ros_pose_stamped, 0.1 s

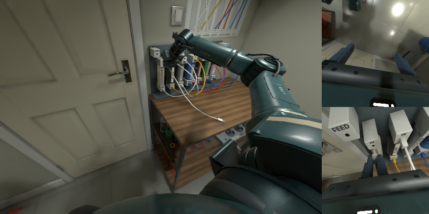R 634 -447 264, 73 -13 -67, -18 -98 -1, 13. L 301 378 210, 0 0 -100, 1 100 0, 110. Base. Head -34 38. Camera 101 -48 458, 65 -44 -62, -56 -83 0
right_pose: {position: {x: 0.6340, y: -0.4465, z: 0.2636}, orientation: {x: 0.910, y: -0.086, z: 0.404, w: 0.031}}
right_gripper: {position: 0.0135}
left_pose: {position: {x: 0.3011, y: 0.3784, z: 0.2097}, orientation: {x: 0.004, y: 1.000, z: -0.002, w: 0.001}}
left_gripper: {position: 0.1100}
base: {forward: 0.0000, left: 0.0000, turn_left: 0.000}
head: {pan: -0.591, tilt: 0.662}

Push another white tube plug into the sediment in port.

right_pose: {position: {x: 0.6398, y: -0.4482, z: 0.2630}, orientation: {x: 0.910, y: -0.085, z: 0.404, w: 0.031}}
right_gripper: {position: 0.0004}
left_pose: {position: {x: 0.3009, y: 0.3785, z: 0.2097}, orientation: {x: 0.004, y: 1.000, z: -0.002, w: 0.001}}
base: {forward: -0.0001, left: 0.0001, turn_left: 0.000}
